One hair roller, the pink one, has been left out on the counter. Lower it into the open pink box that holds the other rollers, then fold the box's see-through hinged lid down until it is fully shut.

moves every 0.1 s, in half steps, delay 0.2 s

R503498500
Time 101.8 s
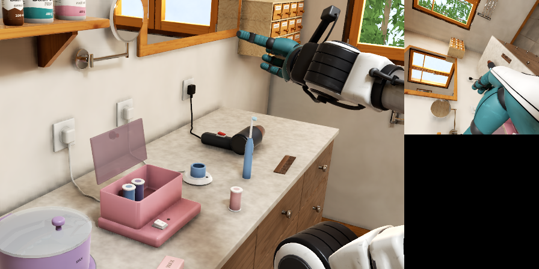C520 R523537477425486564556537574096t515488623i521606624m504606625r487607622e605553351

hold
Ri501500500r500489501
Ri502500500m501500500r500458494
Rm502500500r502437467
Rm502500500r503451448
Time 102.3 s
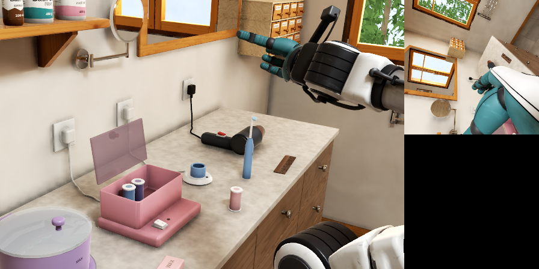C520 R523537477425486564556537574096t515488623i521606624m504606625r487604622e605553351

Ri501500500r502480459
Rr501497481
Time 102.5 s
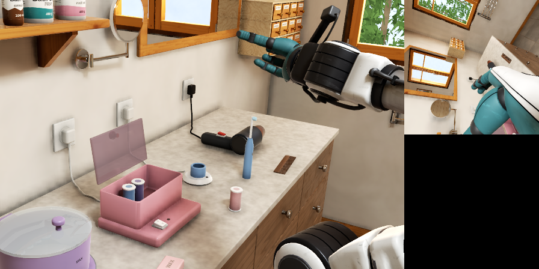C520 R523537477425486564556537574096t515488623i523605624m505606625r488560612e605553351

Rr500499493
Rt500501500i500499500m500499500r500500495
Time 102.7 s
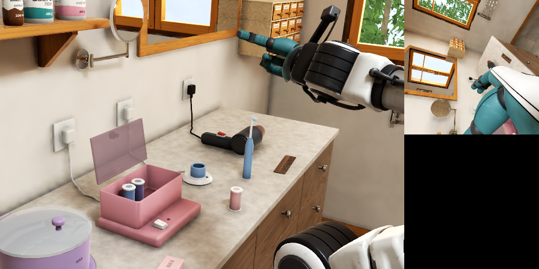C520 R523537477425486564556537574096t515488623i523605624m506606625r490540572e605553351

R503500503500500497500t500512501i500487501m500488500
R503502505500500494500i500492501
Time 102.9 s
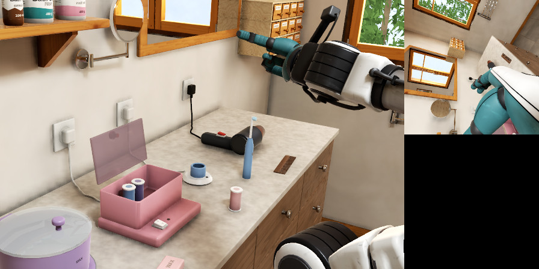C520 R523537477425486564556537574096t515488623i524605624m506606625r490539570e605553351

R503506508499502489500t500507501i500494500m500490500
R504510511499502483500t500502500m501500500
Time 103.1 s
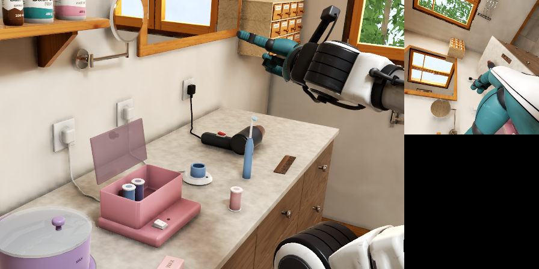C520 R523537477424487564557536574095t515492624i524601625m506602625r490540567e605553351

R503514515498502475500t500507501i500495500m500497500r500501499
R503520518496502468500t500501500i500499500m500499500
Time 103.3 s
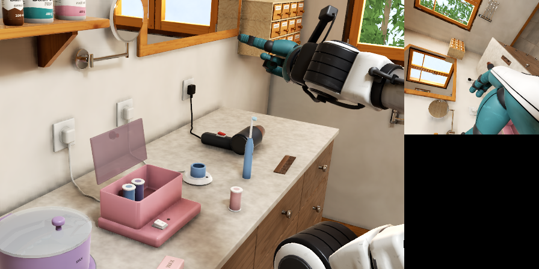C520 R523538478424490565558534574081t515499624i524596625m506594625r490540566e605552352

R503522521496502465500t500507501i500496501m500495500r500500499
R502524523496502465500t500499499i501500500m500499500r500500501
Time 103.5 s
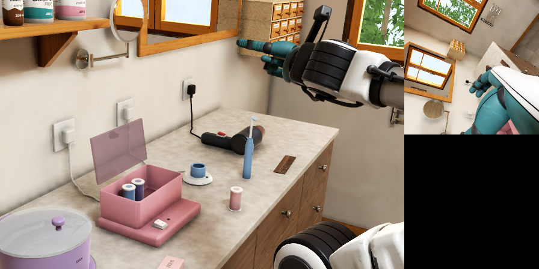C520 R523540480424498565562529573078t515501625i524593625m507594625r490540566e606551354

R502524523496502465500i500500499r500500501
R502524523495502464500i500501500e488472524
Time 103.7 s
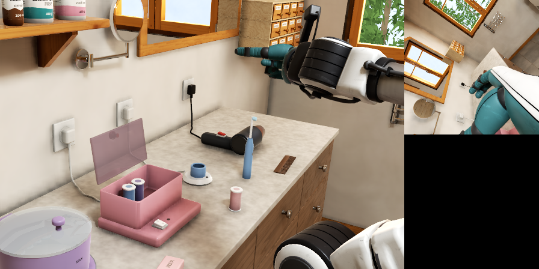C520 R523543482425509566566521572074t515503625i524592626m506592625r490541565e607548358

R502526523495500464500t500498500m500501500
R500528524495500464500
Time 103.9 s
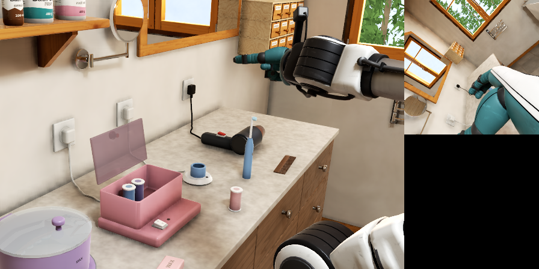C520 R523547484428520566569513572073t515503624i524592625m506591625r490540566e607545361

R500528524495500464500
R500526524493500465500
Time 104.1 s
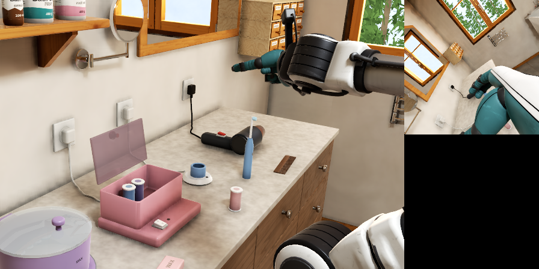C520 R523550487431532565570505571075t515502624i524592626m506592625r490541566e605542364

R502528525492500464500
R501528527492500464500
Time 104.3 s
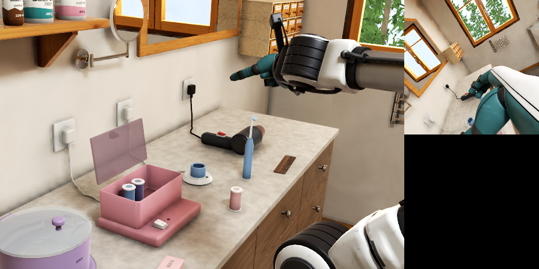C520 R523554489436542565570496571076t515501624i524592626m506592625r490541566e604539367

R499530526493500465500
R499532526492500464500
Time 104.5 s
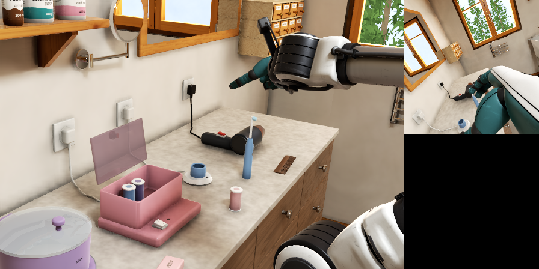C520 R523559493445555563568487572076t515501624i524592626m506592625r490541566e600533372

R501532527490498465500
R501534527490498465500
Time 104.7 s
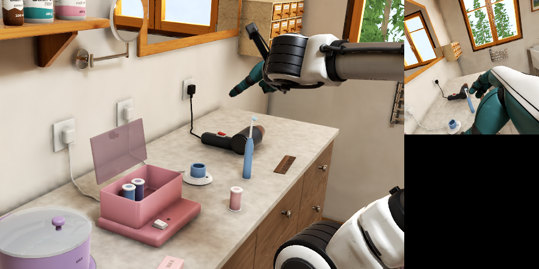C520 R523561495451562561567481572076t515501624i524592626m506592625r490541566e598531374

R499536528490498465500
R499536528490496465500
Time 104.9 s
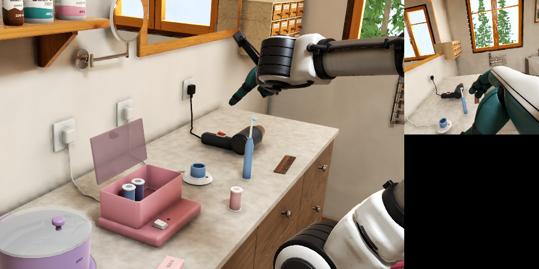C520 R523566498460570559563475573076t515501624i524592626m506592625r490541566e594527378

R499536528490496465500
R498536530490496465500
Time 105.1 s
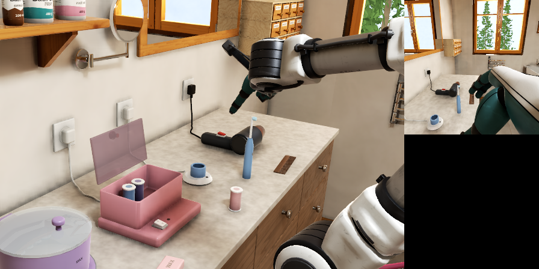C520 R523570501469577556559470575076t515501624i524592626m506592625r490541566e590523382

R499538531488494465500
R501540530489494467500
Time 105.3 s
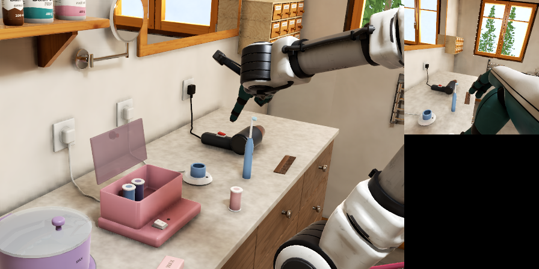C520 R523575504479583552553465577076t515501624i524592626m506592625r490541566e585520387

R499542531489494467500
R498544533489492464500
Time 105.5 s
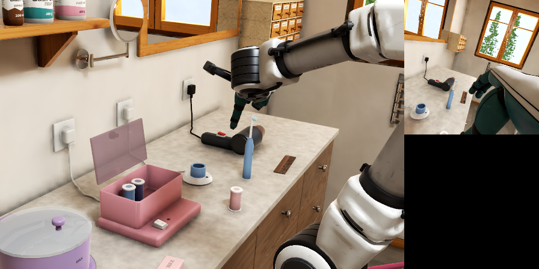C520 R523579508490587548546462580076t515501624i524592626m506592625r490541566e579516392

R499544531489492467500
R499546531491492468500
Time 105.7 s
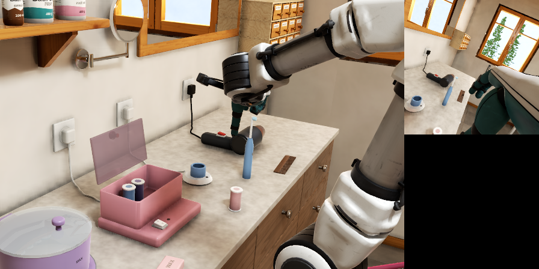C520 R523586512503590543537459584076t515501624i524592626m506592625r490541566e570512401

R499548531491490468500
R500550534489488467500
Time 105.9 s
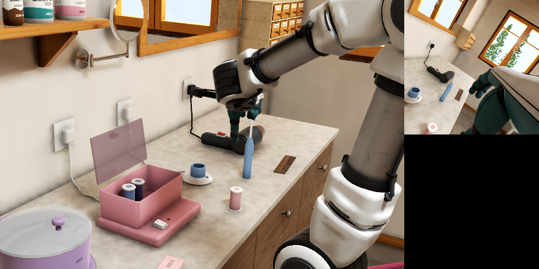C520 R523590515511591540531459586076t515501624i524592626m506592625r490541566e567511404

R500550534491488468500
R500552534491486468500
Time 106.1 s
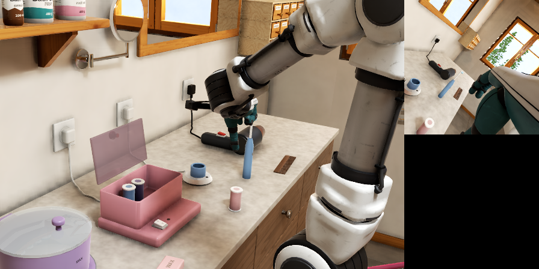C520 R523596518522590537522459588076t515501624i524592626m506592625r490541566e560510410

R498556536491484468500
R500556534489484470500
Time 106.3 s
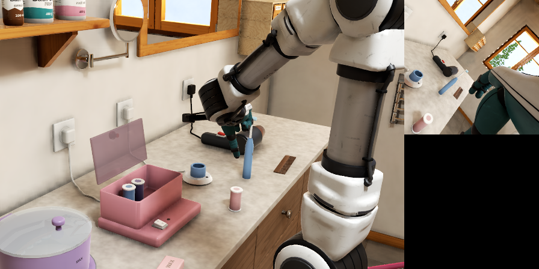C520 R523603523534588534510461591076t515501624i524592626m506592625r490541566e549509420

R500558534492482469500
R501560535494480471500
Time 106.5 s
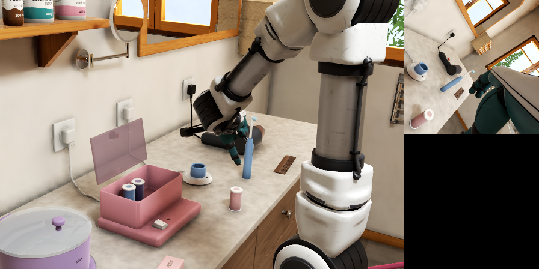C520 R523608526540585533502463593076t515501624i524592626m506592625r490541566e546509424

R500562537494480471500
R500564537495478472500e443526575
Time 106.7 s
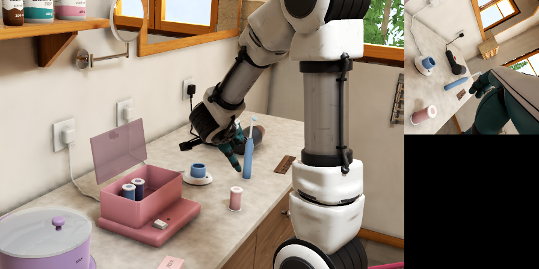C520 R523614530548581533492467594076t515501624i524592626m506592625r490541566e538511431

R500560534498478475500
R504552530500480479500
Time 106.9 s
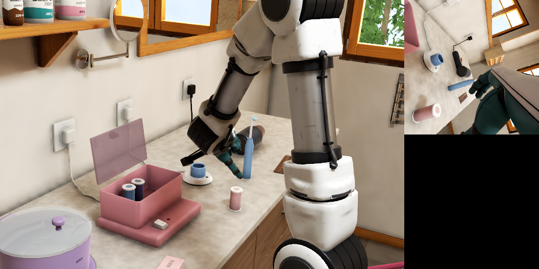C520 R523621535555576535481471594076t515501624i524592626m506592625r490541566e531513439

R502542523500482484500
R503526515501488490500
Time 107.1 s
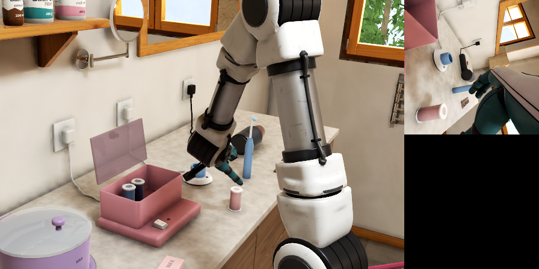C520 R523628539559571539471474592076t515501624i524592626m506592625r490541566e526516447

R502512507500494494500
hold
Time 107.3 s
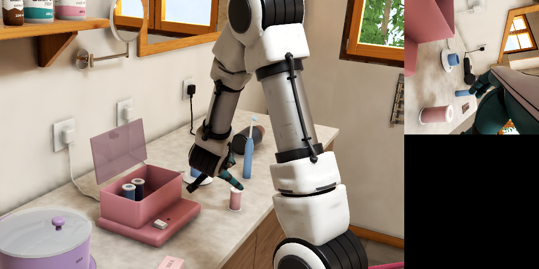C520 R523634542561567543462477590076t515501624i524592626m506592625r490541566e522519452

hold
hold
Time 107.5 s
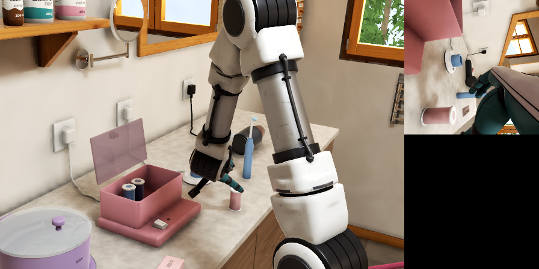C520 R523635543561565544460478589076t515501624i524592626m506592625r490541566e520521454

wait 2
R506494500
hold
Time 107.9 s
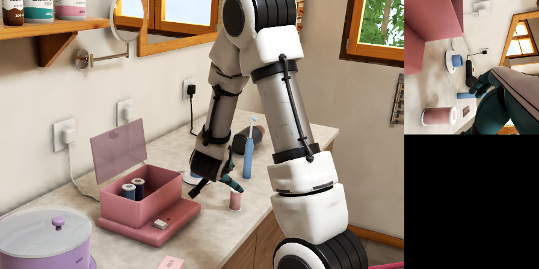C520 R523635543561565544459478589076t515501624i524592626m506592625r490541566e520521454

hold
R503496497
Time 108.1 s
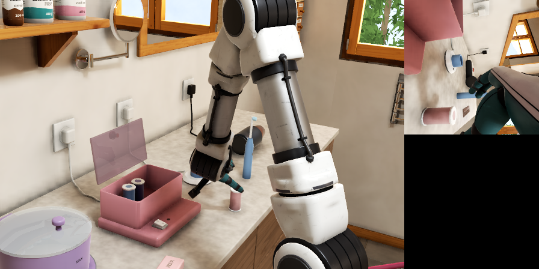C520 R523635543561565544459478589076t515501624i524592626m506592625r490541566e520520454

hold
R503498500t500505500i500497500m500495500
